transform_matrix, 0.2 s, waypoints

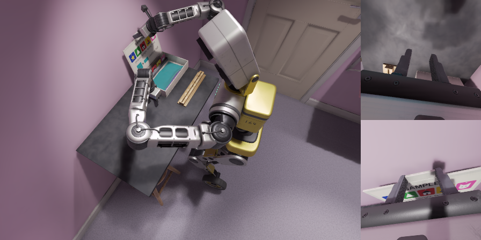R 643 -227 285, 81 -10 -57, -12 -99 0, 60. L 426 91 132, 0 0 -100, 99 -13 0, 38. Base. Camera 49 540 933, 22 -44 -87, -93 -38 -4
right matrix: 0.568 -0.123 0.814 0.643 -0.070 -0.992 -0.101 -0.227 0.820 0.001 -0.572 0.285; gripper: 0.060
left matrix: 0.126 0.992 0.001 0.426 0.992 -0.126 0.001 0.091 0.001 0.001 -1.000 0.132; gripper: 0.038
base: 0.000 0.000 0.000

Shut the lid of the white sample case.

right matrix: 0.568 -0.125 0.813 0.643 -0.071 -0.992 -0.103 -0.227 0.820 0.001 -0.573 0.284; gripper: 0.057
